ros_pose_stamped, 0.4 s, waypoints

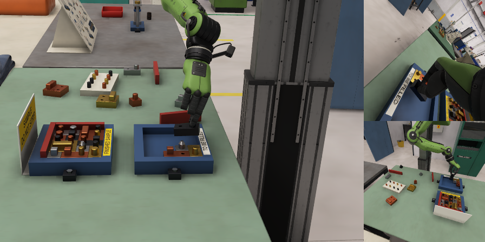R 283 -322 93, 1 -21 -98, 100 3 1, 2, tips 19 34 124, 17 57 126, 6 45 62, -10 43 55. Base. Camera 1385 -397 558, -92 4 -39, 3 100 4
pose: {position: {x: 0.2826, y: -0.3224, z: 0.0927}, orientation: {x: 0.692, y: 0.714, z: -0.069, w: 0.077}}
gripper: {position: 0.0022}
thumb: {thumb_x: 0.0192, thumb_y: 0.0340, thumb_z: 0.1239}
index: {index_x: 0.0166, index_y: 0.0572, index_z: 0.1261}
middle: {middle_x: 0.0064, middle_y: 0.0452, middle_z: 0.0622}
ring: {ring_x: -0.0100, ring_y: 0.0431, ring_z: 0.0554}
base: {forward: 0.0000, left: 0.0000, turn_left: 0.000}

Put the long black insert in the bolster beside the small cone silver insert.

pose: {position: {x: 0.2831, y: -0.3234, z: 0.0738}, orientation: {x: 0.633, y: 0.763, z: -0.062, w: 0.117}}
gripper: {position: 0.0000}
thumb: {thumb_x: 0.0204, thumb_y: 0.0628, thumb_z: 0.1109}
index: {index_x: 0.0217, index_y: 0.0256, index_z: 0.1098}
middle: {middle_x: 0.0064, middle_y: 0.0452, middle_z: 0.0621}
ring: {ring_x: -0.0100, ring_y: 0.0423, ring_z: 0.0559}
base: {forward: 0.0001, left: 0.0000, turn_left: 0.000}
